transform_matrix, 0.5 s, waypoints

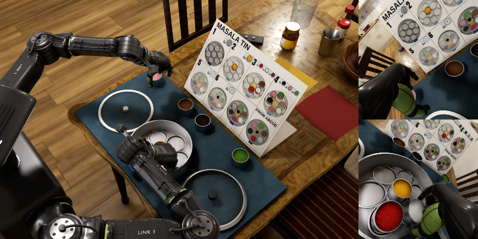R 414 -99 51, 0 0 -100, 99 -11 0, 42, tips 15 7 124, 14 85 125, 6 43 70, -10 41 60, -22 40 54. L 606 160 119, 0 1 -100, -100 1 0, 45, tips 15 -6 125, 15 -87 126, 6 -44 74, -10 -40 66, -21 -39 60. Base. Camera 38 -652 1158, 38 48 -79, 77 -63 0
right matrix: 0.114 0.993 0.001 0.414 0.993 -0.114 0.000 -0.099 0.000 0.001 -1.000 0.051; gripper: 0.042; thumb: 0.015 0.007 0.124; index: 0.014 0.085 0.125; middle: 0.006 0.043 0.070; ring: -0.010 0.041 0.060; little: -0.022 0.040 0.054
left matrix: -0.007 -1.000 -0.004 0.606 -1.000 0.007 0.010 0.160 -0.010 0.004 -1.000 0.119; gripper: 0.045; thumb: 0.015 -0.006 0.125; index: 0.015 -0.087 0.126; middle: 0.006 -0.044 0.074; ring: -0.010 -0.040 0.066; little: -0.021 -0.039 0.060
base: 0.000 0.000 0.000

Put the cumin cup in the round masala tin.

right matrix: 0.091 0.996 0.002 0.440 0.996 -0.091 -0.001 -0.138 -0.001 0.002 -1.000 0.111; gripper: 0.045; thumb: 0.015 0.005 0.124; index: 0.015 0.087 0.125; middle: 0.006 0.044 0.074; ring: -0.010 0.041 0.064; little: -0.022 0.040 0.058
left matrix: -0.180 -0.984 -0.003 0.627 -0.984 0.180 0.005 0.089 -0.004 0.004 -1.000 0.102
